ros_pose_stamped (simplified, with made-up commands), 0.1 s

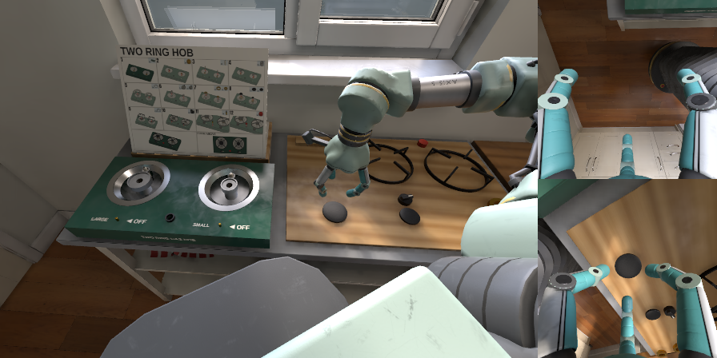R 354 -339 118, 0 1 -100, 10 -100 -1, 58, tips 0 -37 146, 32 19 147, -32 18 146. L 419 369 286, 0 0 -100, 0 -100 0, 142, tips 0 82 147, 71 -41 147, -71 -41 147. Base. Head -25 49. Camera 95 -34 561, 59 -28 -75, -43 -90 0
right_pose: {position: {x: 0.3541, y: -0.3390, z: 0.1180}, orientation: {x: -0.999, y: -0.048, z: 0.000, w: 0.006}}
right_gripper: {position: 0.0580}
right_thumb: {thumb_x: 0.0000, thumb_y: -0.0369, thumb_z: 0.1462}
right_index: {index_x: 0.0320, index_y: 0.0185, index_z: 0.1467}
right_middle: {middle_x: -0.0324, middle_y: 0.0182, middle_z: 0.1461}
left_pose: {position: {x: 0.4185, y: 0.3692, z: 0.2861}, orientation: {x: 1.000, y: 0.000, z: -0.001, w: 0.001}}
left_gripper: {position: 0.1421}
left_thumb: {thumb_x: 0.0000, thumb_y: 0.0820, thumb_z: 0.1466}
left_index: {index_x: 0.0711, index_y: -0.0410, index_z: 0.1465}
left_middle: {middle_x: -0.0711, middle_y: -0.0410, middle_z: 0.1465}
base: {forward: 0.0000, left: 0.0000, turn_left: 0.000}
head: {pan: -0.443, tilt: 0.849}

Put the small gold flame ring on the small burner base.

right_pose: {position: {x: 0.3070, y: -0.4046, z: 0.1176}, orientation: {x: -0.998, y: 0.056, z: 0.002, w: 0.003}}
right_gripper: {position: 0.0582}
right_thumb: {thumb_x: 0.0000, thumb_y: -0.0368, thumb_z: 0.1461}
right_index: {index_x: 0.0321, index_y: 0.0185, index_z: 0.1462}
right_middle: {middle_x: -0.0322, middle_y: 0.0179, middle_z: 0.1461}
left_pose: {position: {x: 0.4186, y: 0.3689, z: 0.2862}, orientation: {x: 1.000, y: 0.000, z: 0.000, w: 0.000}}
base: {forward: -0.0002, left: -0.0001, turn_left: 0.000}
